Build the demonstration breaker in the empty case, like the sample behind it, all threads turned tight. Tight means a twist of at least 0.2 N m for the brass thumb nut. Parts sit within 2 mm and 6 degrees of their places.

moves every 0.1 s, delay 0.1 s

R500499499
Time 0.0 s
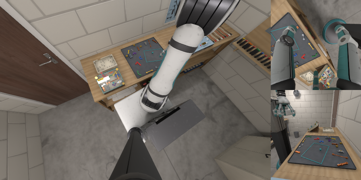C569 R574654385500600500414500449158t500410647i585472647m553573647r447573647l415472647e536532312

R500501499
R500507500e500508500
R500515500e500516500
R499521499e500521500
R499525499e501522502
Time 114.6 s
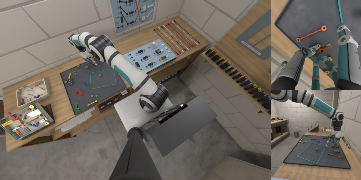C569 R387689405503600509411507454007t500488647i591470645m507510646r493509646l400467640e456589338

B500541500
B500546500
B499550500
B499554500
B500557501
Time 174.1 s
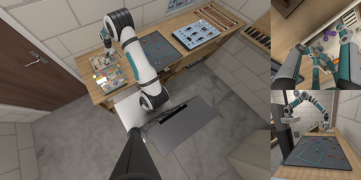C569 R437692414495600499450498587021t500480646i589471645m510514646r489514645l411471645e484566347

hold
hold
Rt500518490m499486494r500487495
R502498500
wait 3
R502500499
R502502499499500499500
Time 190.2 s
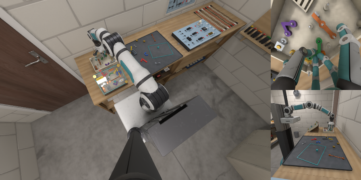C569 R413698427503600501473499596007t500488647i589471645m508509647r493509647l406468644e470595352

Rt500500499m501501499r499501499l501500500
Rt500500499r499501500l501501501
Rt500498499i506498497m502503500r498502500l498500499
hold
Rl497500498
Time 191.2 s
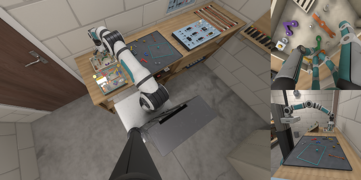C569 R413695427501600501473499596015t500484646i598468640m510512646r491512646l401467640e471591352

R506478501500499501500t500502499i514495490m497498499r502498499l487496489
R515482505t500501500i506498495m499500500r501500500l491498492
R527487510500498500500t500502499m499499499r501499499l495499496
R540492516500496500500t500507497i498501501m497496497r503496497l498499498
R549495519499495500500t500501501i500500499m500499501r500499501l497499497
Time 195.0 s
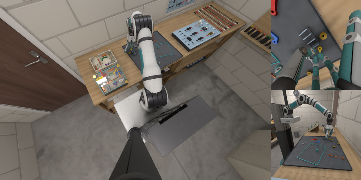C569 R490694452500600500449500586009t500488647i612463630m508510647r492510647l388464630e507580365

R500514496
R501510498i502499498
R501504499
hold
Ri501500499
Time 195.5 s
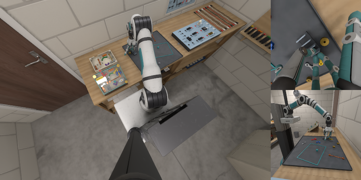C569 R490699450500600500450500586009t500488647i612463630m508510647r492510647l388464630e507582365

hold
hold
Rt500502500m498498500r502498500l499500499
Rt500505500m496496500r504496500
Rm496496500r504495500
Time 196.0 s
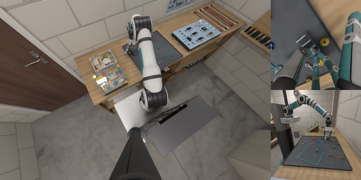C569 R490699450500600500450500586006t500490647i611464631m507509647r493509647l389464631e507582366

Rt500505500m495494501r505494501
R500498499t500504497i501499499m494494498r506493498
R500492499t500511493i499500501m492491492r508491492l501500501
R499485498t500517488i496501504m489487486r511486486l504501503
R496477496t500518488i493502506m489487486r511487486l507502505
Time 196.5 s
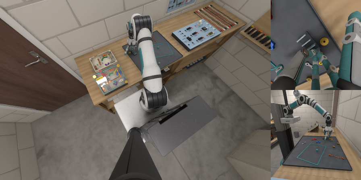C569 R490696450500600500450500586000t500492646i610464632m506506648r494506648l391465633e507580365

R489476491t500518488i493502506m488485487r512485487l507502505
R478482482499500499500t500517489i494502505m488485488r512485488l506502505
R466489474499500498500i495502504l506502504
R455494467499500497500t500516490l506502504
R449496462498499496500
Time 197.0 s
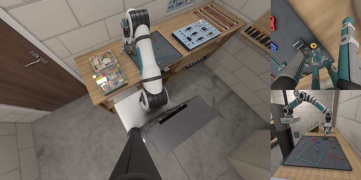C569 R475689439503600499450503586000t500494645i602467639m506507647r494507648l401468640e499571358

R447497460497499495500i498501501l506502504
R447497460497500495500
R447497460497500495500
R447497461498499495500i497501502
R447497461498499495500i495501503
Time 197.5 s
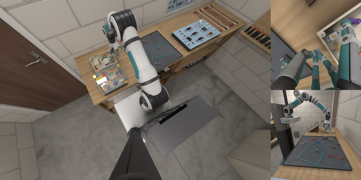C569 R446687418513599495449511585000t500494646i599468640m506507647r494507648l407470644e483569349

R448497461497500495500
R448498461497500495500
R450498462497500496500
R455499465498500497500
R462502471498500498500
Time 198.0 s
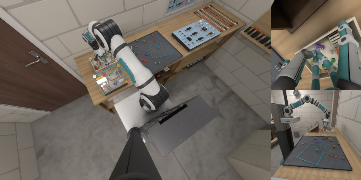C569 R418687397522597491451520585000t500494646i595469643m506507647r494507648l407470644e468575341

R471507477
R480510485499500499500
R491509492
R498508497
R502504500
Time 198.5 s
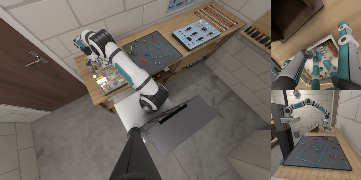C569 R408691390525596489451522584000t500494646i594469643m506507647r494507648l407470644e461582339

R502502500
R502501500
hold
Rt500516489i499501501r512486489l499500499
hold
hold
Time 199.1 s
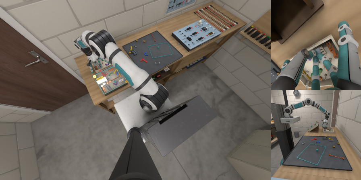C569 R408692390524596489451522584000t500494646i594470644m506507647r494507648l407470643e461582339

Ri501500499l502500501
hold
R502499500
Ri499500500m487484487
Ri497501501
R502498500
Ri496501502
hold
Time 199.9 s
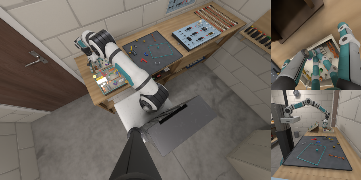C569 R409692390524596489451522584000t500494646i592470644m506507647r494507648l409470645e461582339

R501500499501500501500
R501502499502500501500
R502503499502500502500
R502503499502500502500
R502503499502500501500
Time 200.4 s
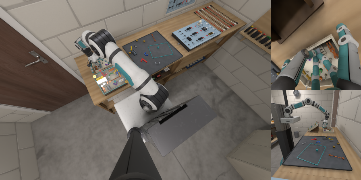C569 R409694390522597491451519585000t500494646i589471645m506507647r494507648l409470645e462581338

R501503499502500501500
R501503500
R501503500
R502503500
R501501500
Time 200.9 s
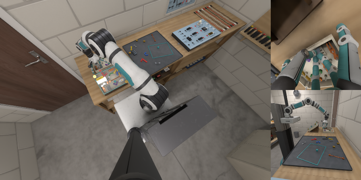C569 R409696390521597493450517585000t500494645i589471645m506507647r494507648l409470645e462581338

R501500500
R500500501
hold
R500500501
hold
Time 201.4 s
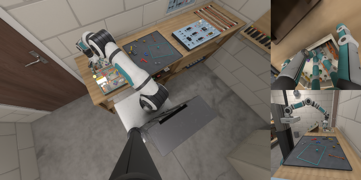C569 R408697391521597493450517585000t500494645i589471645m506507647r494507648l409470645e461582339

R500500498
R500500497500500501500
R501499498499501502500
R503499499499501503500
R504500500499501505500
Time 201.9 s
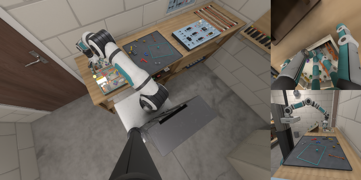C569 R408697390520598492451517585000t500494645i589471645m506507647r494507648l409470645e462581339

R504499500499502507500
R504500500499502507500
R503500500499501504500
hold
hold
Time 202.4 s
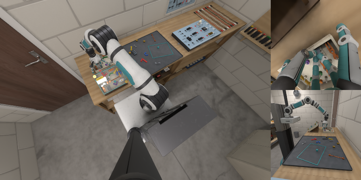C569 R409697390510599490451514586000t500494645i589471645m506507647r494507648l409470645e464578339

Rt500514491m488485488r511487490
Rt500507496m494493495r505494496
Rt500499500m500501500r500501500
hold
Rm500500499r500500499
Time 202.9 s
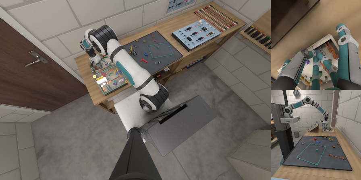C569 R409697390511599490451514586003t500493646i589471645m506509648r493509649l409470645e464578339

Rt500499499m500500499r500500499
Rt500498499m501501499r499501499
Rt500497500
Rt500499500
R501497500t500498500m501501500r499501500
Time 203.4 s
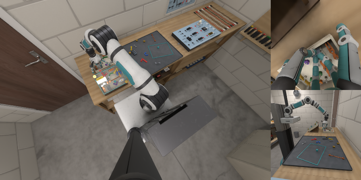C569 R409698390511599490451514586007t500491645i589471645m508510647r492510647l409470645e464578339

R501495500
R500490501500500501500i503499499m501501500r499501500l497499499
R500485501t500500501i506498497m500501500l495498497
R503481502t500500501i513496492r501500500l489497493
R506479504t500499501i513496492m499500499r501500499
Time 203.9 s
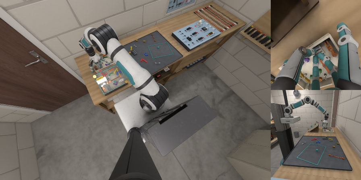C569 R408693391510599490451513586010t500489646i593470644m508511647r491511647l405469643e466575339

R515483510i513496491m499499500l489497492
R526490518501500501500i511496491l490497492
R539495527i508497493l491497492
R547496534501500501500l493498494
R552497537502500502500i503499497r501499500
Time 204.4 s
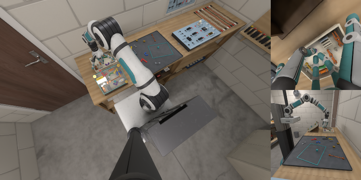C569 R421687401509599491451512586009t500488646i610464631m508510647r492511646l390465632e475569343

R554497538502499502500l498499498
R555497538502499502500
R554498538502500502500
R554497538503500502500
R554497538503500501500
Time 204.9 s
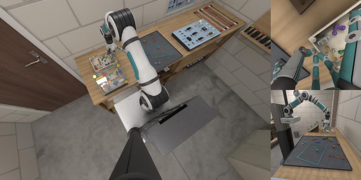C569 R450686422504600495450507586008t500488646i612463629m508510647r493510647l388463629e490567351

R555497538502500501500
R554498538502500502500
R552498537503500502500
R550498535
R543500530502500501500
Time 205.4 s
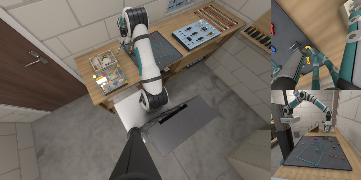C569 R479685443501600499450502587008t500488646i612463629m508510647r493510647l388463629e504572360

R536502525
R525505518
R516508511
R507506504
R503503500
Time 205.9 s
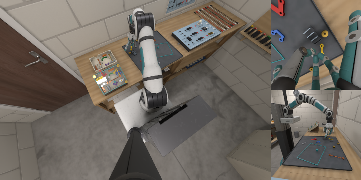C569 R493688454500600499450501587008t500488646i612463629m508510647r493510647l388463629e509579364

hold
hold
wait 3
R499499499
hold
R499499498
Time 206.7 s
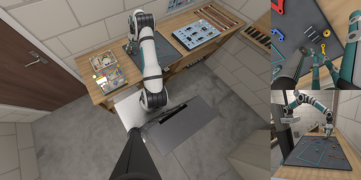C569 R493689454500600500450500587008t500488646i612463629m508510647r493510647l388463629e509579365

hold
hold
R500501496
R500504492500499500500
R500507487500498500500
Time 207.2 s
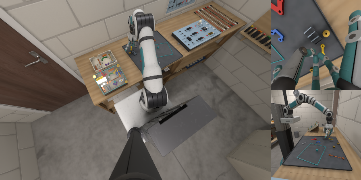C569 R493689453500600500450500586008t500488646i612463629m508510647r493510647l388463629e509578364

R499509484500497501500
R499513484
R499515488500499500500
R500514493
R500512497
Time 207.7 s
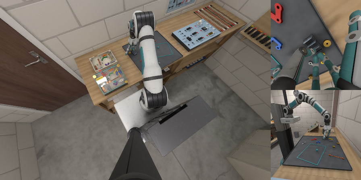C569 R492696446500600500447500585008t500488646i612463629m508510647r493510647l388463629e508577363

R500508498
R500504499
hold
R501499499
hold
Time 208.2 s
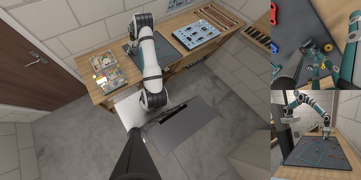C569 R493700446500600500447500585008t500488646i612463629m508510647r493510647l388463629e508578364

hold
Rt500501501m498498500r501499500
Rt500504501m496495500r503496500
Rt500504500m496495499
Rt500506499m495493501r504495500
R500498499t500502499r505495501
R500492499t500508495i498501502m494493493r506494495l502501502
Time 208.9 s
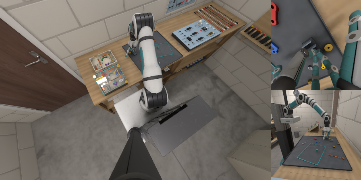C569 R493700446500600500447500585003t500491647i612463629m506507651r493508649l388463629e508578364

R500486499t500514490i496502504m490487486r509489489l504501504
R497479496t500519486i494502505m487485483r512486485l506502505
R491476493t500517489i494502505m488485486r511486487l506502505
R479480486500500499500t500515490i494502505l506502505
R467488479499500497500t500514491i494502505l506502505
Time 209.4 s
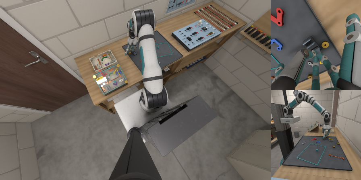C569 R489690444500600500447500585000t500494645i606466634m506507648r494507647l393465634e506571360

R455494472498500496500i494502504l506502504
R448496467498500496500i494502504l506502504
R444496465498500496500i493502504l506502504
R444497464498500495500i493502504l507502504
R444498464497500495500i493502504l507502504
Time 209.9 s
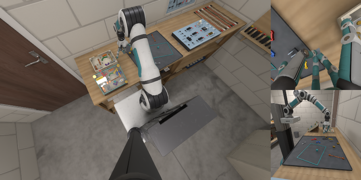C569 R463688428508600497447507585000t500494645i597469641m506507648r494507647l402468641e491567352

R445497465497501495500i493502504l506502503
R445497465498501495500l505502502
R444497465498500495500
R444497465497500496500
R447498466497500496500
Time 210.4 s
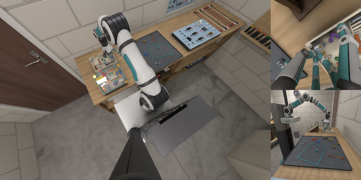C569 R432687408518598493449516585000t500494645i590471645m506507648r494507647l410471645e474572344

R452499469498500497500
R458501473499500498500
R468506479499501498500
R477510485m488485488l500500501
R488511492499500500500
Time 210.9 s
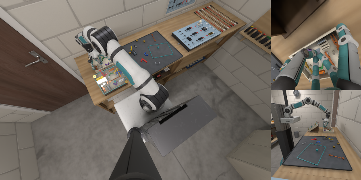C569 R409689394524597490451521584000t500494645i589471645m506507648r494507647l411471645e462583340

R497508497
R502505500
R502502500
R502501500
hold
